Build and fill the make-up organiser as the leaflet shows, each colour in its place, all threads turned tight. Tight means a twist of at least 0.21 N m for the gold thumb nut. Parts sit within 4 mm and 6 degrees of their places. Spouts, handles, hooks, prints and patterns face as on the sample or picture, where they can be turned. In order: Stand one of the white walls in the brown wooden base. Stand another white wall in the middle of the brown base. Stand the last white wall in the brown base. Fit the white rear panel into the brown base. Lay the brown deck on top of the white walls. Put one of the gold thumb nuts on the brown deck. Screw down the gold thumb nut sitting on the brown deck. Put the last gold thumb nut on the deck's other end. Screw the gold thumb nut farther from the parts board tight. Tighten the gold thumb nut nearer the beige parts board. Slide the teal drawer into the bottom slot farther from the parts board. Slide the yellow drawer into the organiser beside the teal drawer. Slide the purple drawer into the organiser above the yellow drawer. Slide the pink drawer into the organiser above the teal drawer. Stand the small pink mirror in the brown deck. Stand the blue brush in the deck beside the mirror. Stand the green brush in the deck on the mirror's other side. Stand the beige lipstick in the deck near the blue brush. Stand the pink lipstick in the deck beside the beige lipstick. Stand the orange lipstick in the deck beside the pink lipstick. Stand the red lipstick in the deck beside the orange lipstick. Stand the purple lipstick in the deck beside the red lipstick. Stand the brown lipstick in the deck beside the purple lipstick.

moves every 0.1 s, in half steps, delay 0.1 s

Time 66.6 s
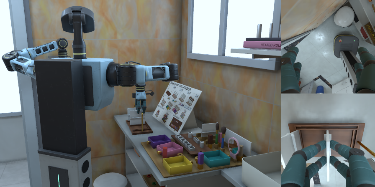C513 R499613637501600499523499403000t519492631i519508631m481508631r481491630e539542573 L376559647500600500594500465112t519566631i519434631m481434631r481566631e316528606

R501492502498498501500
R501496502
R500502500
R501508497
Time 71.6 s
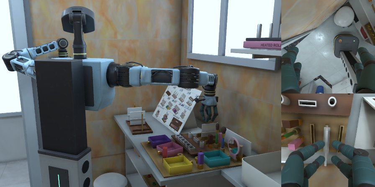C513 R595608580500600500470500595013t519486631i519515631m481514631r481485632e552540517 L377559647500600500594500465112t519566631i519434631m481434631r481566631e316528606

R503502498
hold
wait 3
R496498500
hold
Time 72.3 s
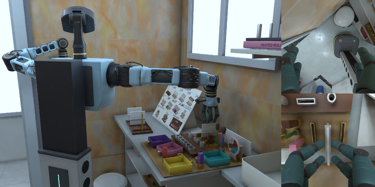C513 R596609579501600500474500597013t519486631i519515631m481514631r481485632e552541517 L376559647500600500594500465112t519566631i519434631m481434631r481566631e316528606

R496498500
hold
hold
hold
R499512498499500503500t500497500i500502500m500503500r500498500
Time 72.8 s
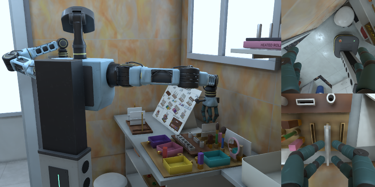C513 R595609580501600500474500597013t519486631i519515631m481514631r481485632e552541517 L376559647500600500594500465112t519566631i519434631m481434631r481566631e316528606

R501524497
R501532497
R501530497500498500500
R500524496
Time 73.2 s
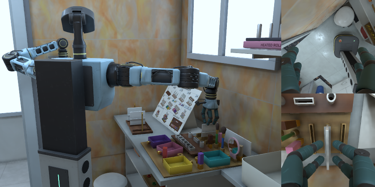C513 R596613579500600500474500596017t519483631i519516632m481517631r481484632e553541518 L376559647500600500594500465112t519566631i519434631m481434631r481566631e316528606

R498518497
hold
hold
hold
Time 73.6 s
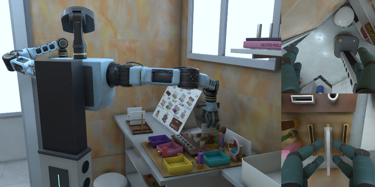C513 R596616579500600500473500596017t519483631i519517632m481517631r481483632e553542519 L376559647500600500594500465112t519566631i519434631m481434631r481566631e316528606

hold
Rt500505500i500494500m500495500r500506500
hold
Rt500505500i500494500m500495500r500506500
Rt500505500i500494500m500494500r500507500
Rt500505500i500494500m500495500r500506500
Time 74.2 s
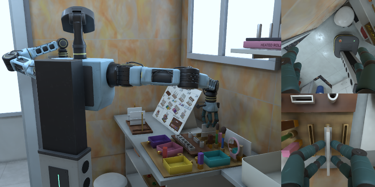C513 R596616579500600500473500596008t519488631i519512632m481513631r481489632e553542519 L376559647500600500594500465112t519566631i519434631m481434631r481566631e316528606

Rt500505500i500496500m500494500r500502500
Rt500503498i500494497m500496498r500506497
Rt500507496i500487493m500489494r500513493
Rt500511494i500480489m500482490r500520489
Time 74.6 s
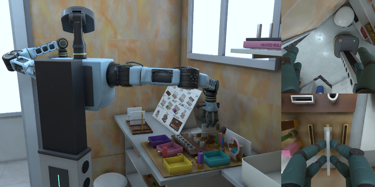C513 R596616579500600500473500596002t519491631i519509632m481510632r481491632e553542519 L376559647500600500594500465112t519566631i519434631m481434631r481566631e316528606

Rt500512494i500479489m500481490r500521489
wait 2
R497484499
R497468499500498500500
R497442499500488500500
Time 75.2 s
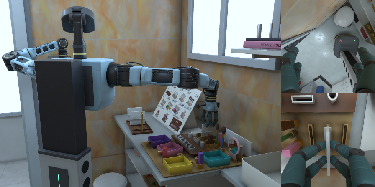C513 R596615579500600500473500596000t519492630i519508631m481509631r481492631e553542519 L377559647500600500594500465112t519566631i519434631m481434631r481566631e316528606

R494418499500476500500
R478392499500452500500
R457378503500430500500
R430378506500416500500
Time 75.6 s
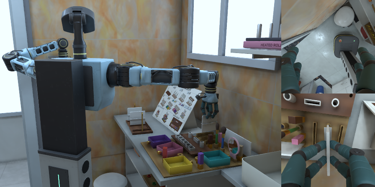C513 R594601579500600500457500590000t519492630i519508631m481508631r481492631e552540516 L377559647500600500594500465112t519566631i519434631m481434631r481566631e316528606

R409386510500408500500
R391404522498406501500
R380420538498406501500
R378440561498406501500
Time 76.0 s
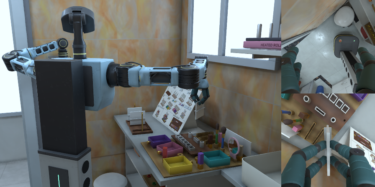C513 R579583582500600500417500556000t519492630i519508631m481508631r481492631e551538511 L376559647500600500594500465112t519566631i519434631m481434631r481566631e316528606

R379456579498406501500e512482556 Le502500499
R383470593499406503500
R387480598501408502500
R384490597501408502500
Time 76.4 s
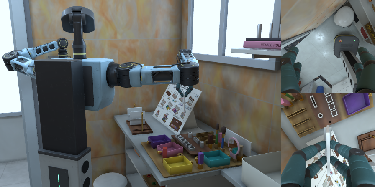C513 R559576596500600499400500504000t519492630i519508631m481508631r481492631e553536519 L376559647500600500594500465112t519566631i519434631m481434631r481566631e316528606

R378498591501406502500
R369506578501406502500
R361512562501406502500
R354520538501406502500e488490574
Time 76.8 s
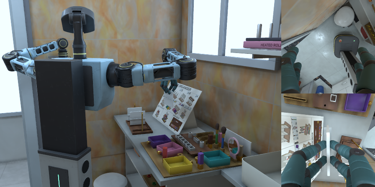C513 R539575611500600499412500452000t519492630i519508631m481508631r481492631e553533535 L376559647500600500594500465112t519566631i519434631m481434631r481566631e316528606

R351528516501406502500e487492562
R360546499501408502500
R370568490499408503500
R393596487499408503500
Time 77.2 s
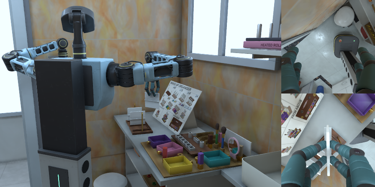C513 R515581615501600500450500413000t519492630i519508631m481508631r481492631e551531547 L376559647500600500594500465112t519566631i519434631m481434631r481566631e316528606

R417616489499410503500
R445622492499416503500
R467616493501426502500
R482590495501442502500e494528516
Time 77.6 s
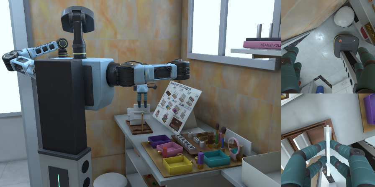C513 R502600614501600499499499400000t519492630i519508631m481508631r481492631e549537554 L376559647500600500594500465112t519566631i519434631m481434631r481566631e316528606

R491562494501460502500
R495534496501478502500
hold
hold
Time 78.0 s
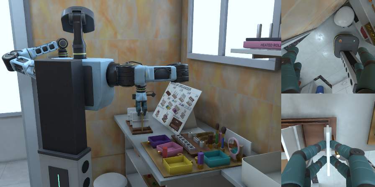C513 R500610613500600499522499402000t519492630i519508631m481508631r481492631e549541556 L376559647500600500594500465112t519566631i519434631m481434631r481566631e316528606

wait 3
R501500497
R502500496
hold
hold
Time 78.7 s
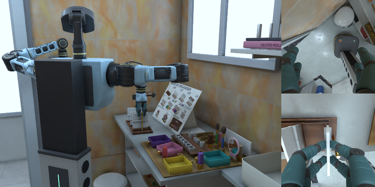C513 R500610613500600499522499402000t519492630i519508631m481508631r481492631e549541556 L376559647500600500594500465112t519566631i519434631m481434631r481566631e316528606

hold
R502500499
R503502498
R504508500500498500500
R504510500
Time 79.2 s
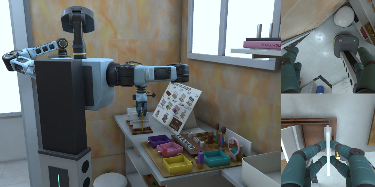C513 R501611613500600499522499402000t519492630i519508631m481508631r481492631e549541556 L376559647500600500594500465112t519566631i519434631m481434631r481566631e316528606

R502512499
R501510497
R501510497
R501510497
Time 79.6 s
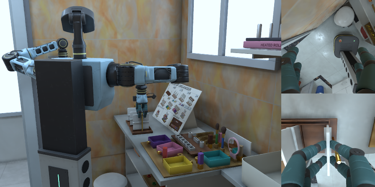C513 R501613613500600499523499403000t519492630i519508631m481508631r481492631e549542556 L376559647500600500594500465112t519566631i519434631m481434631r481566631e316528606

R499510498
R499510498
R502510499t500510496i500479489r500521489
hold
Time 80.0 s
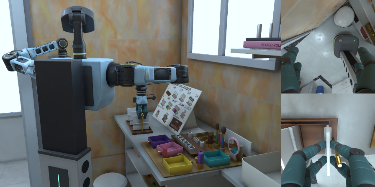C513 R501615614500600499523499403000t519492630i519508631m481508631r481492631e549543556 L376559647500600500594500465112t519566631i519434631m481434631r481566631e316528606

hold
R501498497
hold
hold
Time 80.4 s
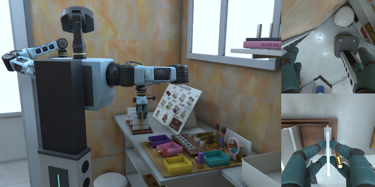C513 R501615614500600499523499403000t519491631i519508631m481508631r481492631e549543556 L376559647500600500594500465112t519566631i519434631m481434631r481566631e316528606

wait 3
R501500497t500506498i500489495m500490496r500511495
Rt500501500i500501500m500500499r500501500
Rt500498500i500502500m500502500r500498500
Rt500496500i500504500m500504500r500496500
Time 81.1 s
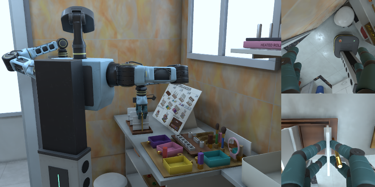C513 R501615613500600499523499403003t519491631i519510632m481510631r481491632e549543556 L376559647500600500594500465112t519566631i519434631m481434631r481566631e316528606

Rt500495500m500503500r500496500
Rt500497500i500503500
Ri500503500r500497500
Rm500501500
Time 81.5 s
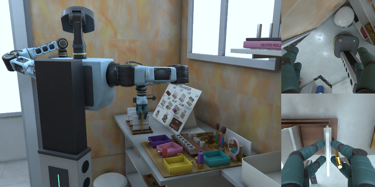C513 R501615613500600499523499403011t519486631i519513632m481513631r481487632e549543556 L376559647500600500594500465112t519566631i519434631m481434631r481566631e316528606

Rr500499499
hold
R499492498
R499480498t500499500
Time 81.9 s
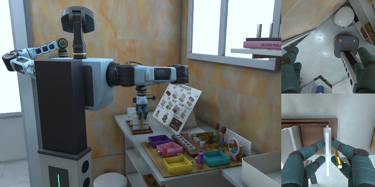C513 R501615613500600499523499403012t519486631i519515632m481514631r481486631e549543556 L376559647500600500594500465112t519566631i519434631m481434631r481566631e316528606

R501460497
R503440498500504500500
R514428489500510500500
R533426477500518500500
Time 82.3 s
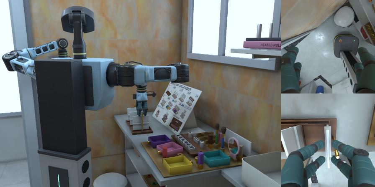C513 R501608613500600500522500402013t519485631i519515632m481514631r481486631e549541555 L376559647500600500594500465112t519566631i519434631m481434631r481566631e316528606

R560432457500526500500
R590444436498534501500
R613458421498540501500
R627470413497542499500
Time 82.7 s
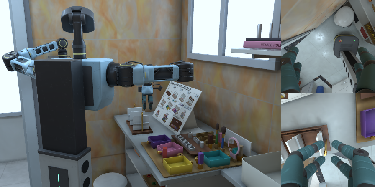C513 R512597606500600500506500400013t519485631i519515632m481514631r481486631e552538544 L376559647500600500594500465112t519566631i519434631m481434631r481566631e316528606

R629480409499544498500
R631486408499544498500
R630490406499544498500
R632490405499544498500
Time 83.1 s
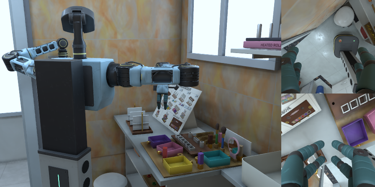C513 R534593591499600500481500402013t519485631i519515632m481514631r481486631e553538520 L376559647500600500594500465112t519566631i519434631m481434631r481566631e316528606

R632490405499544498500e464510402
R632490405499544498500e464512416
R630490403499544498500e464514428
R629490402499544498500e468510442
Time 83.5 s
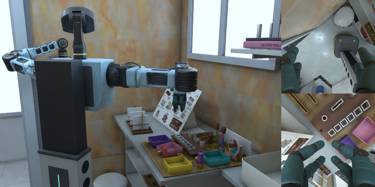C513 R556591575499600500456500410013t519485631i519515632m481514631r481486631e547540501 L376559647500600500594500465112t519566631i519434631m481434631r481566631e316528606

R628494400499544498500e473506453
R627498401498544497500e480504468
R627506401498544497500e488502481
R628512403498544497500e496500493
